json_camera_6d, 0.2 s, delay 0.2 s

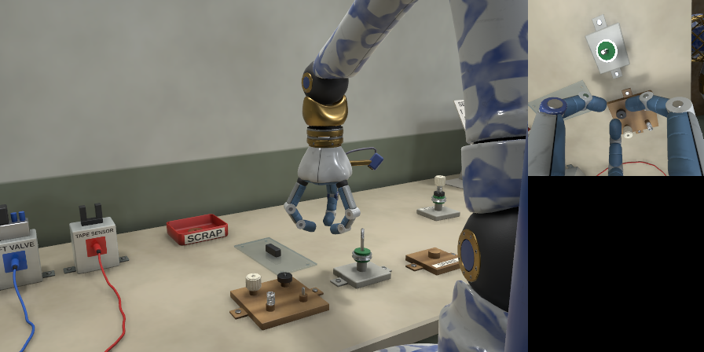R 105 93 808, 3 97 23, -36 23 -90, 30, tips 0 -23 132, 20 11 133, -20 11 133. Base. Camera 379, -3 -97 -23
{"arm": {"position": [0.105, 0.093, 0.808], "rotation": [0.932, 0.058, -0.358, -0.361, 0.229, -0.904], "gripper": 0.030, "thumb": [0.000, -0.023, 0.132], "index": [0.020, 0.011, 0.133], "middle": [-0.020, 0.011, 0.133]}, "base": [0.000, 0.000, 0.000]}

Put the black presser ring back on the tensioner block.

{"arm": {"position": [0.037, 0.145, 0.794], "rotation": [0.876, 0.088, -0.474, -0.481, 0.211, -0.851], "gripper": 0.030, "thumb": [0.000, -0.023, 0.132], "index": [0.020, 0.011, 0.132], "middle": [-0.021, 0.011, 0.133]}, "base": [0.000, 0.000, 0.000]}
